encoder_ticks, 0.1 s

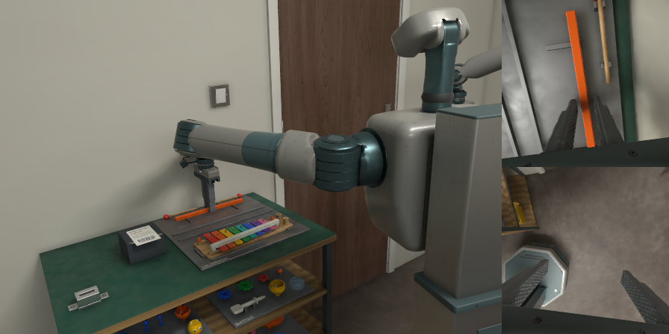R joints -16 128 14 126 118 -66 40, 437 -393 1032, 0 0 -100, 0 -100 0, 128. L joints 96 43 -115 64 -77 72 -55, 726 445 830, 1 0 -100, 95 31 0, 28. Torso joints 649. Base. Camera -679 618 1421, 93 -23 -30, -26 -96 -6
1871,3503,2210,3481,3395,1299,2503,128,3135,2542,740,2773,1177,2873,1427,28,649,0,0,2048

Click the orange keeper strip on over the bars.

1871,3503,2210,3481,3395,1299,2503,128,3135,2539,740,2770,1178,2876,1427,28,649,0,0,2048
